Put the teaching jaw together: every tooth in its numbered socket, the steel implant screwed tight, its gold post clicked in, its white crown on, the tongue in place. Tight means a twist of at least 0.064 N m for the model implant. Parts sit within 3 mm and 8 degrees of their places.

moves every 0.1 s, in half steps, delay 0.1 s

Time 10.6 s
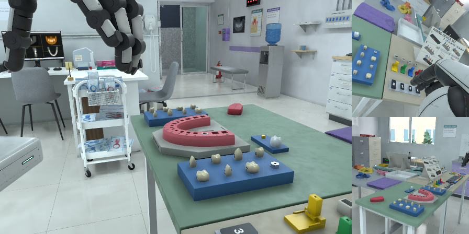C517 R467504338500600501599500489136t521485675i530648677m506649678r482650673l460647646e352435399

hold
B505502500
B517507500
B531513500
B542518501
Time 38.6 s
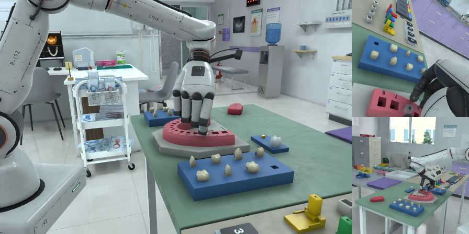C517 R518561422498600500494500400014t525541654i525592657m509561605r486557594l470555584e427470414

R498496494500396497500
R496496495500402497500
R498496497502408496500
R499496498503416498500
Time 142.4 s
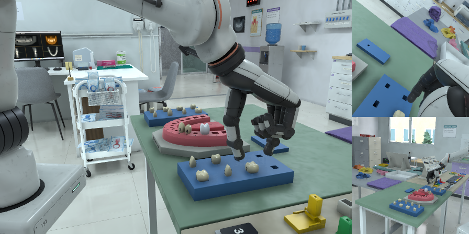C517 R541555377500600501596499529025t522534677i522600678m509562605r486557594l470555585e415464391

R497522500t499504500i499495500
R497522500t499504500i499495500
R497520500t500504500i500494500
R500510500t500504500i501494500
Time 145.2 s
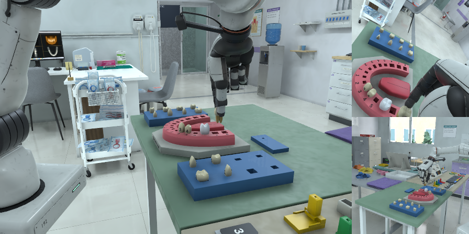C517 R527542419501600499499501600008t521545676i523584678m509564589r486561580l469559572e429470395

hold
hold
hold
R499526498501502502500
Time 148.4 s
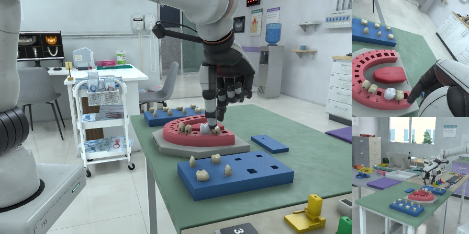C517 R525546406498600501551500586023t521536676i522598678m509561605r486557593l470555584e414464394

R488508423496584495500
R491520436496572495500
R494538457498550497500
R496542475496528498500
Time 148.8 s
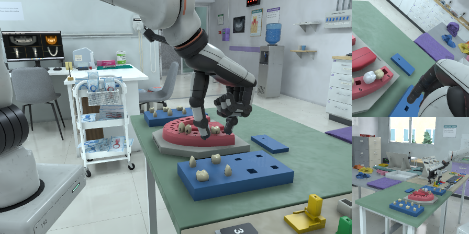C517 R523549391499600502591500541023t521536676i522598678m509562605r486557593l470555584e398461396

R497526490
hold
R498500501499500498500
hold
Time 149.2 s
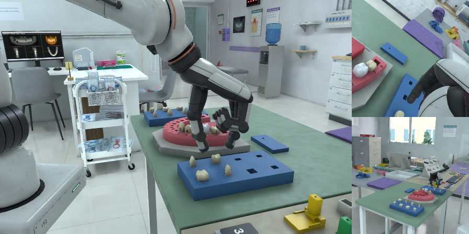C517 R523554387500600501596500529023t521536676i522598678m509562605r486557593l470555584e397461397

hold
R499508498t501505500i500495500
R499518498
R499522498i500495500
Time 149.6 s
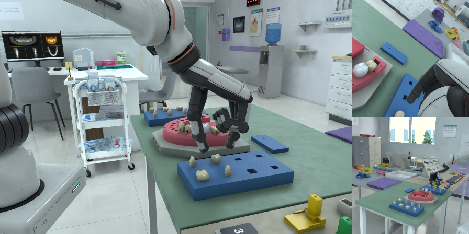C517 R523555388500600501596500529021t521537676i522597678m509562605r486557593l470555584e397461396

R499522498t500503500i500495500
R497522500t500503500i500495500
R497520500t500504500i500494500
R500512500t500504500i500494500
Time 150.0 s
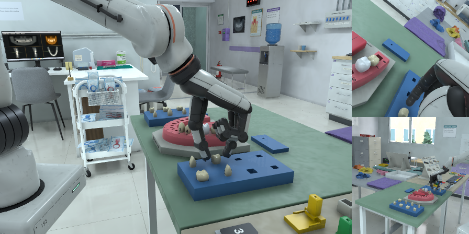C517 R523560387500600501596500529012t522542676i522590678m509562605r486557593l470555584e398461396

Rt499504500i500494500
Rt500504500i501494500
Rt500499500i501493500
Rt500505498i501493497m500500499r500500499
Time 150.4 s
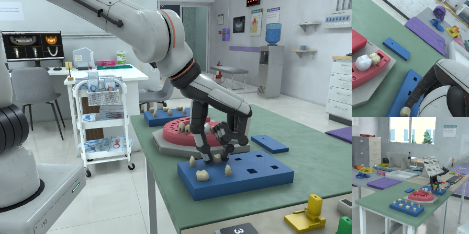C517 R523562387500600501596500529006t521546677i522585679m509562605r486557593l470555584e399461396

Rt501513496i502487495m500500496r500500496l501501497
Rt502520494i503484493m500499495l501501496
Rt502518495m500500495r500500496l501501496
R497500500m500500495r500500496l501501496
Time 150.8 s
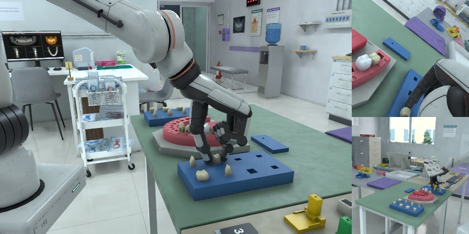C517 R523562387500600501596500529004t521546676i523582678m509562602r486557590l470556581e399461396

R497498500m500500496r500500496
R497486500i502484495m500500496r500501496l500501497
R500468500m500500496r499501496l500501497
R500440500m500500496r499501496l500501497
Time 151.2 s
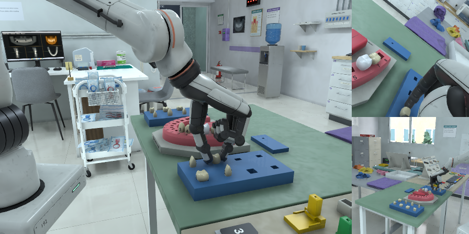C517 R523561387500600501596500529004t521547676i523583678m509562596r486558585l470557577e399461396

R498422504500496500500m500500496r499501496l500501497
R489418529500472500500m500501496
R483430559498446501500r500502498l500501498
R477460581500424503500
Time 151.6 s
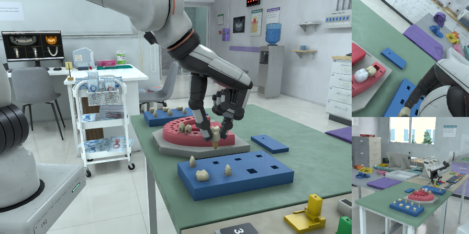C517 R522546390501600501593499537004t521547676i522582678m509563591r486559581l469559573e395460397

R474490594502414503500m500501499r500502499
R475504598504410502500
R475504598504410502500
R479504580502426503500
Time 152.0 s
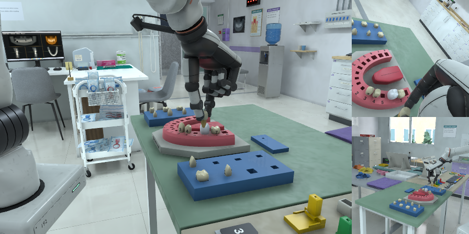C517 R517541409501600499555500584005t521547676i522582678m509564590r486561579l469559572e401461396

R483504559504446505500
R489502531505470504500
hold
hold
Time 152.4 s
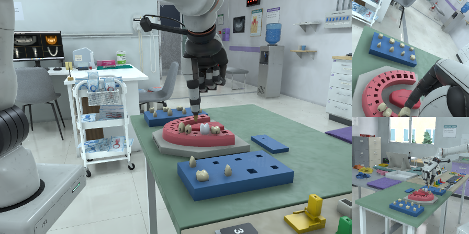C517 R513542422501600500516500599005t521547676i522582678m510564589r486561579l469559572e410463397

hold
R500520500500506503500
R498540501500510503500
R498542501
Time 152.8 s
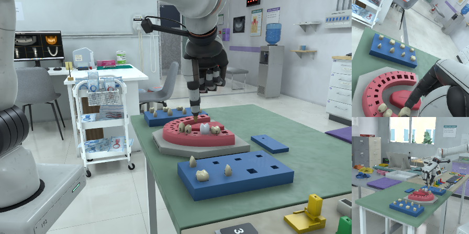C517 R513544422499600501517500598005t521547676i522582678m510564589r486561579l469559572e411463396

R497532500500504500500
R497528500
R497524500
R499524498
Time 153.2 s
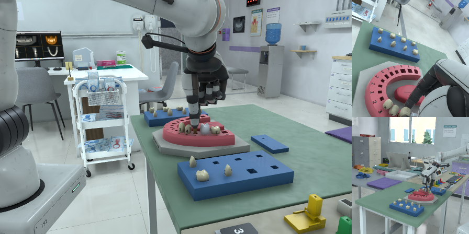C517 R513552423498600500521500598005t521547676i522582678m510564589r486561579l469559572e412463396

R499522498
R497512500
R497502500
hold
